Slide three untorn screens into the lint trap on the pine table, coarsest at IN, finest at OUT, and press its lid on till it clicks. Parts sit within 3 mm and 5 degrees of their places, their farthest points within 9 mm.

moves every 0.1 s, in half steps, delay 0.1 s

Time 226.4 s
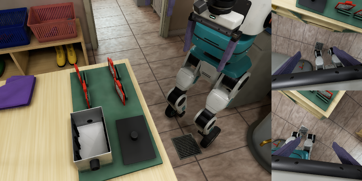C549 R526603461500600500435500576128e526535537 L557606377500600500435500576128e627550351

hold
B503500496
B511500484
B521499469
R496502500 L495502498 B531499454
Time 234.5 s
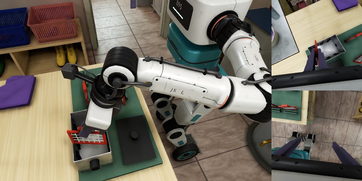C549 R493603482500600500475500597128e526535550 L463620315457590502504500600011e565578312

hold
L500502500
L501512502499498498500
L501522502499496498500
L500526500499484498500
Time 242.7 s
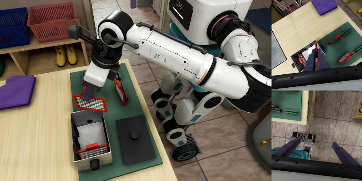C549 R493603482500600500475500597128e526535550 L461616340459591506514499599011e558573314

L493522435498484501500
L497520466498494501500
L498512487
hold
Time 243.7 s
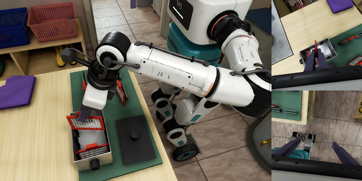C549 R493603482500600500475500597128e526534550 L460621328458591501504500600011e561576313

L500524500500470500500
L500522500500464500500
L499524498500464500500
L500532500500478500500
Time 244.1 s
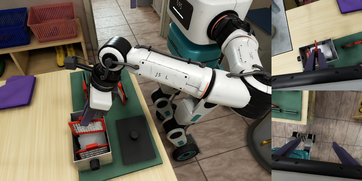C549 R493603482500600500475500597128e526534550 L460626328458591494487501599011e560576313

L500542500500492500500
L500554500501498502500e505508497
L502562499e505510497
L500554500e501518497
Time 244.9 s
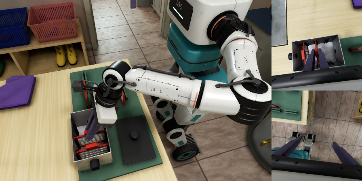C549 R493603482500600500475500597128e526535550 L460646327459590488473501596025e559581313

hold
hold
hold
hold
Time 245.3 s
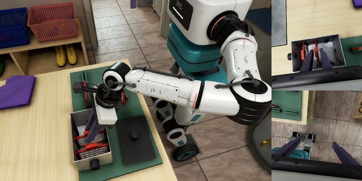C549 R493603482500600500475500597128e526535550 L460647327459590488473501596026e559582313

L500486500
L500470500
L501462502
L503462505499500498509
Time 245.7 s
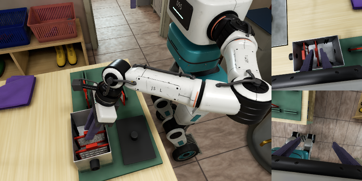C549 R493603482500600500475500597128e526535550 L460645327459590488473501596026e559581313

L509470523499510498500
L514482544500520500500
L520490559502534499500
L522492569502550499500e520496495
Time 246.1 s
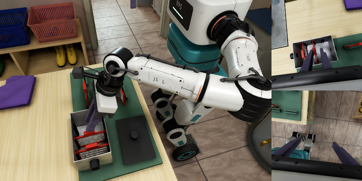C549 R493603482500600500475500597128e526535550 L462637332458590491480501598035e560579313

L524494573500556500500
L526494576500558500500
L526498578502558499500
L527500576502558499500
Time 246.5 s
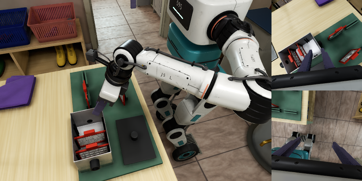C549 R493603482500600500475500597128e526535550 L467635349458590508521501598035e564579312

L529498575500558500500
L530500577499560498500
L529502575501560497500
L529504575502558499500e477498507
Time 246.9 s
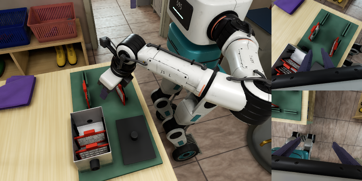C549 R493603482500600500475500597128e526535550 L474635366467591526562501578035e562580312

L529506570502552499500e475496508
L526506563500546500500e473500508
L518512547500530500500e477500509
L512514530500512500500
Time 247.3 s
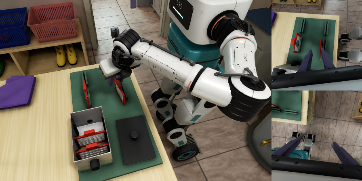C549 R493602482500600500475500597128e526534550 L480636380479591536586500551035e556580314

L507508514500504500500
hold
L500500500
hold
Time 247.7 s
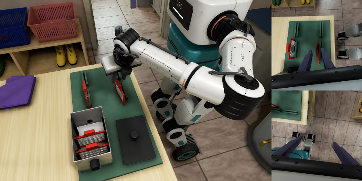C549 R493603482500600500475500597128e526535550 L482638385482591538591500542035e554580315

L500502500
L499516498502500499500
L499530498
L499538498
L500538500501500502465
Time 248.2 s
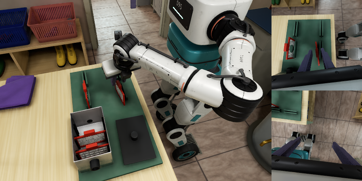C549 R493603482500600500475500597128e526535550 L482643385483591539591499542035e554582314

L500528500
L500514500
hold
hold
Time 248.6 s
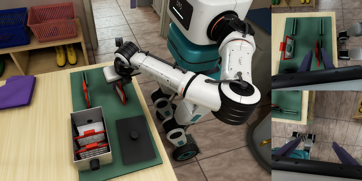C549 R493603482500600500475500597128e526535550 L482648385482590539591500542027e554584314

L500500500
hold
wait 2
L500486500
L500468500500498500500
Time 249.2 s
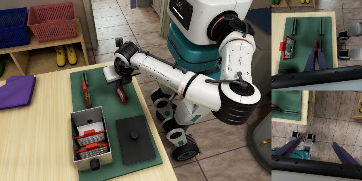C549 R493603482500600500475500597128e526535550 L482648385482590539591500542011e554584314

L497446495499494498500
L493432490499490498500
L483432473500474500500e513472498
L471440454500458500500e519472498
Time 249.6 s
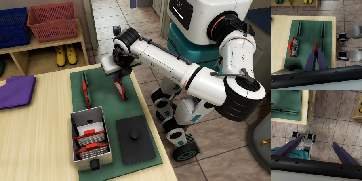C549 R493603482500600500475500597128e526535550 L481635383480591537588500548011e555581314

L463448436500448500500e519478498
L458454427500442500500e515480499
L456462421500442500500
L454470418497442499500
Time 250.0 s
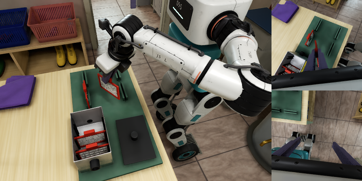C549 R493603482500600500475500597128e526535550 L472624369467591527561499579011e559575314

L452476414497442499500
L454482413498442501500
L458488418498448501500
L464496429498456501500
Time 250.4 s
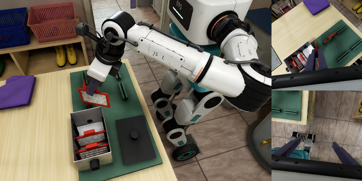C549 R493603482500600500475500597128e526535550 L462619350459591509521500598011e557573315

L473506449500472500500
L484514470500488500500
L493510486498496501500
L498502496
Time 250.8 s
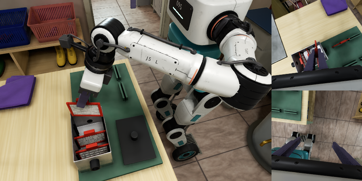C549 R493603482500600500475500597128e526535550 L457620340459591502503500600011e555573316

hold
hold
L501512502501500502500e505500497
L499522503500498504500e511502495
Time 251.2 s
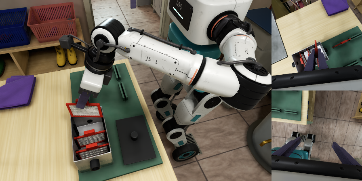C549 R493603482500600500475500597128e526535550 L456621340458591501503500600011e555573316

L500524500500486504500
L500524500500470500500
L499524498500464500500
L500524500500466500500
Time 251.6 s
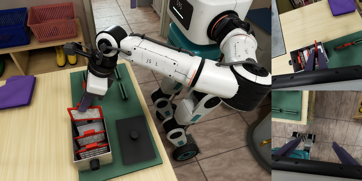C549 R493603482500600500475500597128e526534550 L456626340457590494487500599011e555573315

L502532499500478500500
L502544499500490500500
L500556500
L500562500e497514499
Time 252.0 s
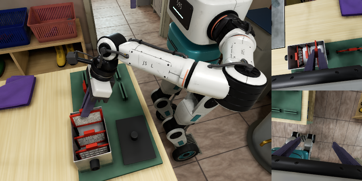C549 R493603482500600500475500597128e526534550 L457634340458590488473501596011e553574316

L498554501e497512499
L500542500500500500515
L500526500
L500514500
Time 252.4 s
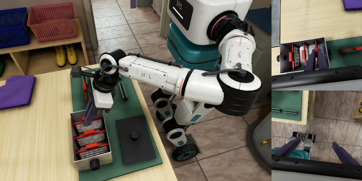C549 R493602482500600500475500597128e526535550 L456645340458590488473501596011e552578316

hold
hold
hold
hold
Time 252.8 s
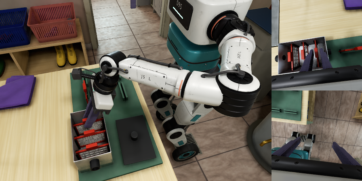C549 R493603482500600500475500597128e526535550 L456647340458590488473501596026e552579316

hold
hold
hold
hold
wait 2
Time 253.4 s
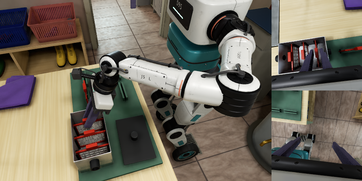C549 R493603482500600500475500597128e526535550 L456647340458590488473501596026e552579316

L500486500
L500470500
L503462501
L509462500500500500524
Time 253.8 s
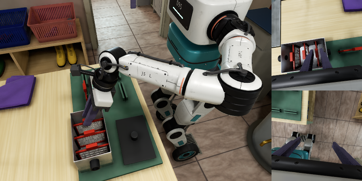C549 R493603482500600500475500597128e526535550 L456642340458590488473500596026e552578316

L529472495
L556486491501500497500
L584498486502502495500
L605508483503504492500e593512476
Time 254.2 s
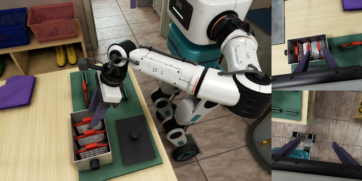C549 R493603482500600500475500597128e526535550 L466637338459590488473500596050e559577313

L616524482503504492500
L614536483502504490500
L597552485502502490500
L572562488503502492500
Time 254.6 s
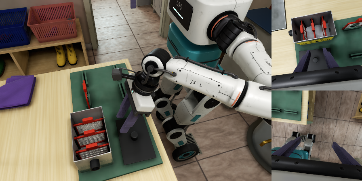C549 R493603482500600500475500597128e526535550 L490643334464593491476500597050e580583309

L541556494
L517538498
L504520500
hold
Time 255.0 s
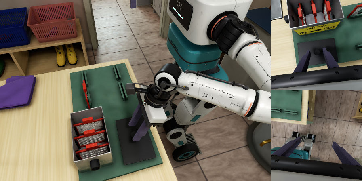C549 R493603482500600500475500597128e526535550 L498653333466594492477500597050e590588309

hold
hold
L500510500499502498500
L499522498
L499528498
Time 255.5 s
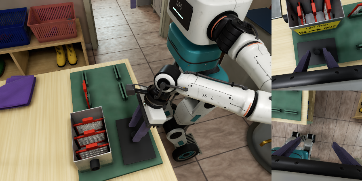C549 R493603482500600500475500597128e526535550 L498655333467594492478500597050e590588309

L500528500500500500460
L500520500500500500460
L500510500500500500460
L502504499
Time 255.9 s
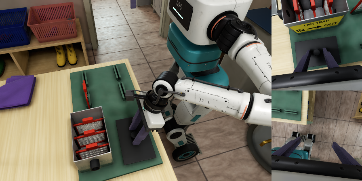C549 R493603482500600500475500597128e526535550 L498660333467594492478500598050e589589309

L502502499500500500460
L500500500500498500473
hold
hold
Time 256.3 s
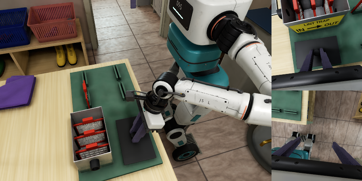C549 R493603482500600500475500597128e526535550 L498661333467594492477500597026e589589309

hold
hold
L500486500
L500466500
L496434500
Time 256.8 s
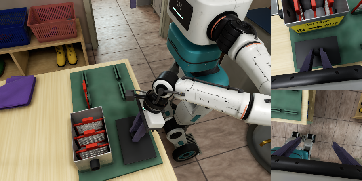C549 R493603482500600500475500597128e526535550 L498659333467594492477500597026e589589309

L490408498
L478394495500498500500
L462392494e456460501
L436406491500498500500e434448505
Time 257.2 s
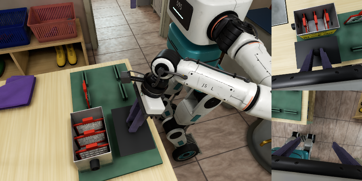C549 R493603482500600500475500597128e526535550 L494638332467594492476500597026e587586309

L414428488500496500500
L397470485
L390506484499498503500
L405530486499498503500
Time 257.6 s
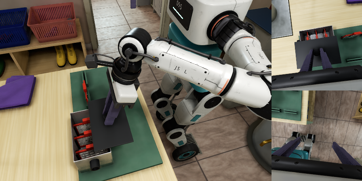C549 R493603482500600500475500597128e526535550 L475626329468595492474500597026e569575311

L429542490499498503500
L458538491
L481528493e488502503
L495516498
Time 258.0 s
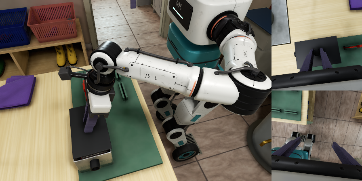C549 R493603482500600500475500597128e526535550 L461634327468594491473500596026e556576315

hold
hold
hold
L500504500
L500506500498500501500
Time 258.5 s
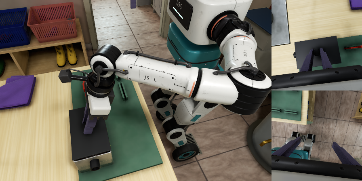C549 R493603482500600500475500597128e526535550 L461635327467594491473500596026e555575315

L500510500
L502514499
L502524499
L500532500
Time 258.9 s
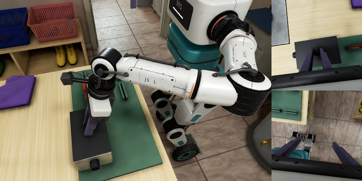C549 R493603482500600500475500597128e526535550 L461638327467594490473500596026e556576315

L500548500
L502564499
L502566499
hold
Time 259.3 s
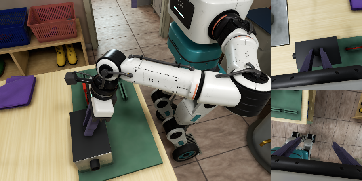C549 R494602483499600499475500597128e526534550 L461638327463592489473501596026e557578314

L502564499
hold
L502560499
L502542499
L502522499
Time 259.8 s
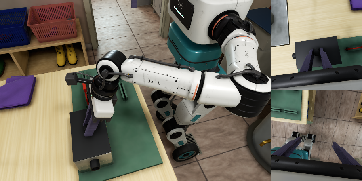C549 R494603483500600499475500597128e526535550 L460638327463592489473501596026e557578314

L502510499
L500500500
hold
L500500500501502497516
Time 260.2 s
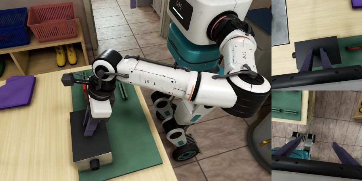C549 R493603482500600500475500597128e526535550 L460639327467594490473500596026e556578314

hold
hold
L500502500500500500500
L501500502
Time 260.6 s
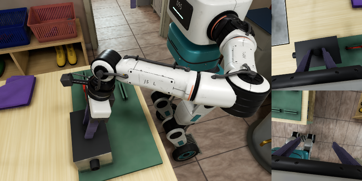C549 R493602482500600500475500597128e526535550 L461638327467594491474500596042e555577315

L503486501e501488502
L503468501
L511442504
L523420507
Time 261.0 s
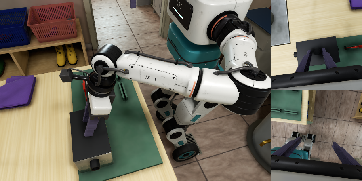C549 R493603482500600500475500597128e526535550 L461634328467594491473500596042e556575315

L538414510
L548424512
L541448511e525484497
L528474509e519488498
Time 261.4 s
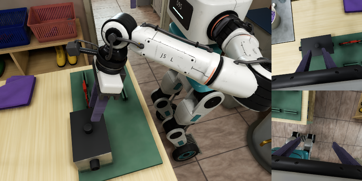C549 R493603482500600500475500597128e526535550 L470616330467594491474500596042e561571314

L515490504
hold
hold
hold
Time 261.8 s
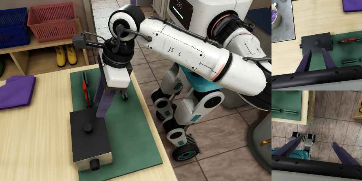C549 R493603482500600500475500597128e526534550 L473613330467594491473500596042e564570314

hold
hold
hold
hold
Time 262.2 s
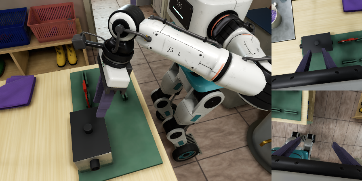C549 R493603482500600500475500597128e526534550 L473614330467594491473500596042e564570314

hold
hold
hold
hold
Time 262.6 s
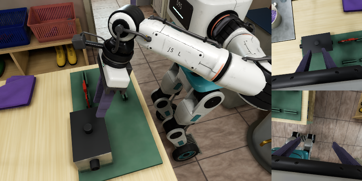C549 R493603482500600500475500597128e526534550 L473614330467594491473500596042e564570314

done
